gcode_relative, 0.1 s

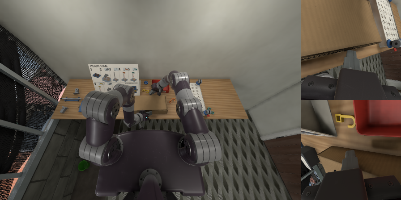R 558 -2 71, -2 58 -81, 2 -81 -58, 0. L 361 -1 75, 52 -62 -59, -38 -78 49, 0. Base. Head 0 60. Camera 10 0 905, 50 0 -87, 0 -100 0

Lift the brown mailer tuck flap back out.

T1 G91 G1 X-0.6 Y0.3 Z0.4 A0.0 B0.0 C0.0 S0.1
T2 G91 G1 X5.0 Y0.0 Z1.4
